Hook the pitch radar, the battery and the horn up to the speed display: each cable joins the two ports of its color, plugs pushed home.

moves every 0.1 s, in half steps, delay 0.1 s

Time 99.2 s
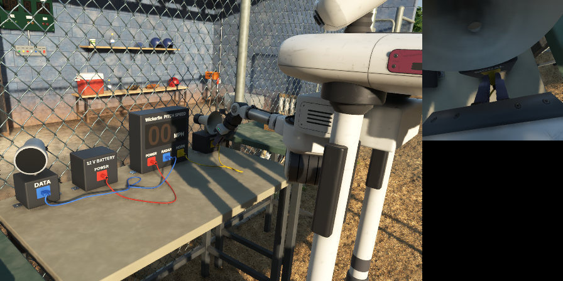C516 R511613632458582539568500573019e580568530

R502496500500500500513
R508484492
R520468481e537480493
R539446465e565468481
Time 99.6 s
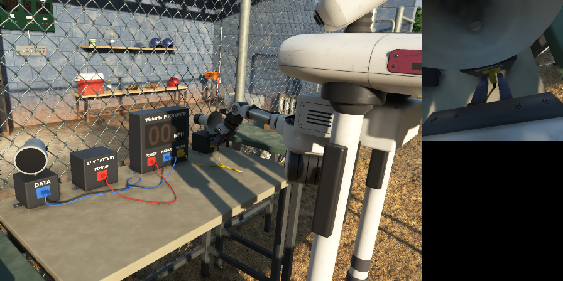C516 R512612631458582539568500573022e582567530

R554430451e580462475
R564426443e590460465
R569430437
R569434437
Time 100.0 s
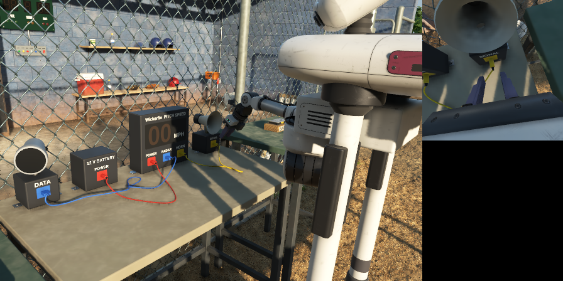C516 R522598621458582539568500573035e598559525

R561440441
R547454457e549478467
R530472472e530480478
R515486486e515492488
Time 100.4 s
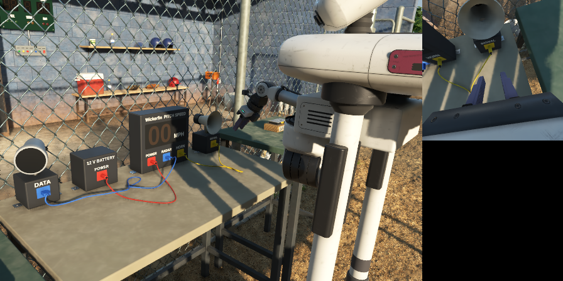C516 R535586609458582539568500573035e613554516

hold
hold
hold
hold
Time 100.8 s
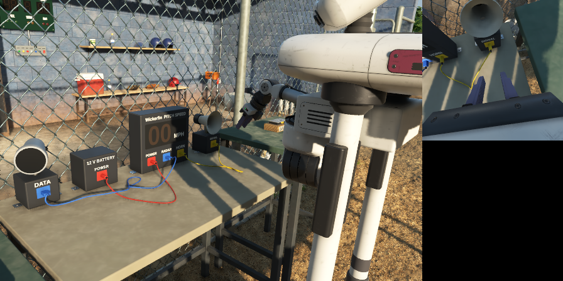C516 R537584608458582539568500573035e615553514

hold
hold
hold
hold
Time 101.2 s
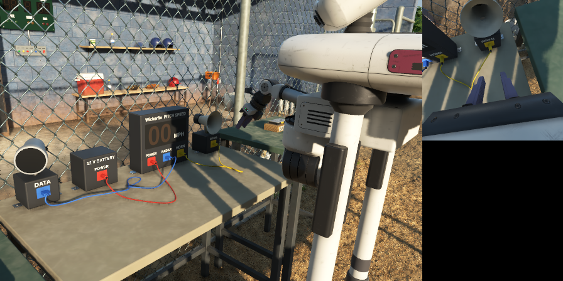C516 R537584608458582539568500573035e615553514

hold
hold
hold
hold
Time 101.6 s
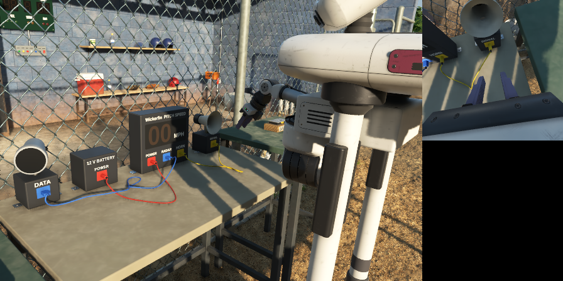C516 R537584608458582539568500573035e615553514

done
